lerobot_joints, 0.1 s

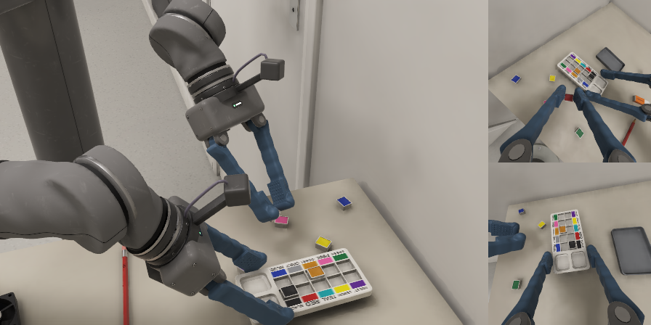R joints 37 44 -38 87 -126 71 -50, 645 -244 838, 42 50 -76, 77 -64 0, 75. L joints 33 -12 -46 87 143 100 13, 603 -145 877, 64 -19 -74, -14 -98 13, 18. Camera 854 -605 1350, -43 67 -61, 85 53 -2
{"right_j1.pos": 37.1, "right_j2.pos": 43.8, "right_j3.pos": -37.8, "right_j4.pos": 87.2, "right_j5.pos": -126.4, "right_j6.pos": 70.7, "right_j7.pos": -49.6, "right_grip.pos": 60, "left_j1.pos": 33.3, "left_j2.pos": -12.0, "left_j3.pos": -45.6, "left_j4.pos": 87.4, "left_j5.pos": 143.5, "left_j6.pos": 99.7, "left_j7.pos": 13.1, "left_grip.pos": 14}

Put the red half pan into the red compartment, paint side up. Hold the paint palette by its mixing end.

{"right_j1.pos": 40.7, "right_j2.pos": 43.9, "right_j3.pos": -40.8, "right_j4.pos": 84.1, "right_j5.pos": -119.5, "right_j6.pos": 75.6, "right_j7.pos": -63.7, "right_grip.pos": 53, "left_j1.pos": 33.3, "left_j2.pos": -12.0, "left_j3.pos": -45.6, "left_j4.pos": 87.4, "left_j5.pos": 143.5, "left_j6.pos": 99.7, "left_j7.pos": 13.0, "left_grip.pos": 11}
